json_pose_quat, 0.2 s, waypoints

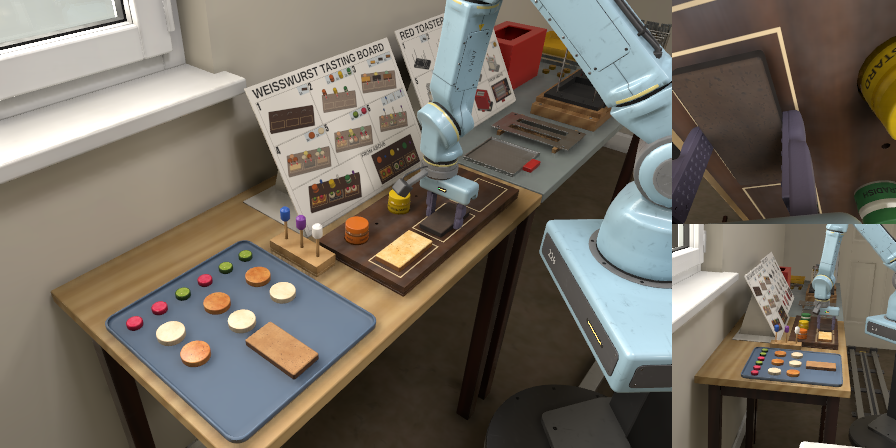R 364 -204 37, 1 1 -100, 73 -69 0, 51. Camera 586 703 647, -3 -82 -57, -100 3 0
{"arm": {"position": [0.364, -0.204, 0.037], "rotation": [0.002, -0.919, -0.395, -0.005], "gripper": 0.051}}

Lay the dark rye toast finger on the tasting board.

{"arm": {"position": [0.364, -0.205, 0.038], "rotation": [0.002, -0.916, -0.400, -0.003], "gripper": 0.063}}
